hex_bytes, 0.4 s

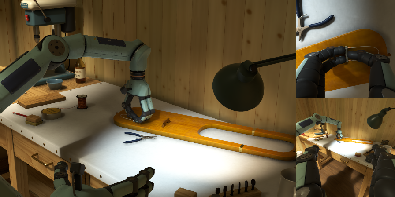R -86 426 776, 20 8 98, 98 4 -20, 152, tips 0 -92 177, 15 90 178, -15 90 178. L -38 641 1624, 0 100 0, -74 0 67, 3, tips 0 16 158, 15 -10 160, -15 -10 160. Camera 664, 0 32 95, 100 -1 0

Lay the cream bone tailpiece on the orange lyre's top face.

8008007FF80080080000080080080080080080080080080081380853C81E6CA801CAA8008B781980072E7FE80072E7FE
